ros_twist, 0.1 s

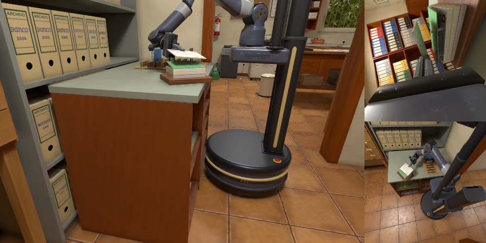R 371 426 904, -80 56 -22, 20 -9 -97, 3. Base. Camera 74 1410 968, 26 -89 -38, -96 -29 1

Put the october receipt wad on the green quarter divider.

twist: {linear: {x: -0.019, y: 0.070, z: -0.057}, angular: {x: 0.19, y: 0.45, z: -0.26}}
gripper: {position: 0.000}
cmd_vel: {linear: {x: 0.000, y: 0.000}, angular: {z: 0.00}}
